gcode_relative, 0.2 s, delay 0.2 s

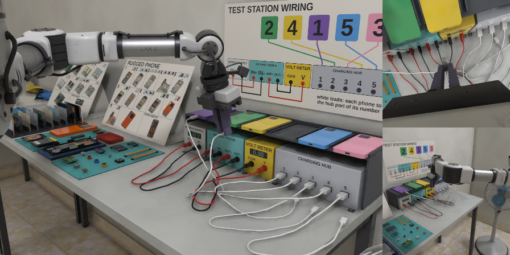R 819 -108 143, 24 -9 -97, -33 -94 0, 11. Camera -11 -479 407, 84 47 -27, 49 -87 -1

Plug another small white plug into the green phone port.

G91 G1 X23.7 Y15.6 Z-3.7 A-0.2 B-0.3 C0.7 S0.0
